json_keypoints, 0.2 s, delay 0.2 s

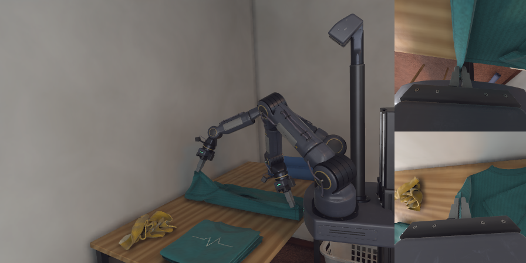R 731 -166 949, 44 18 -88, -13 -96 -25, 5. L 233 -53 834, -35 17 -92, -25 -96 -8, 4. Base. Camera 88 1336 1404, 38 -91 -15, -92 -38 -8
{"right": {"points": [678.0, -186.8, 1054.6, 732.1, -153.9, 951.9, 729.0, -177.4, 945.7]}, "left": {"points": [274.9, -73.2, 944.7, 230.0, -64.7, 833.1, 236.2, -41.2, 835.0]}, "base": [0.0, 0.0, 0.000]}

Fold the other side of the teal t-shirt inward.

{"right": {"points": [665.4, -240.4, 1054.3, 720.3, -204.6, 953.0, 715.0, -229.3, 944.8]}, "left": {"points": [270.9, -92.9, 943.8, 225.5, -83.2, 832.4, 231.8, -58.4, 835.0]}, "base": [0.0, -0.2, 0.000]}
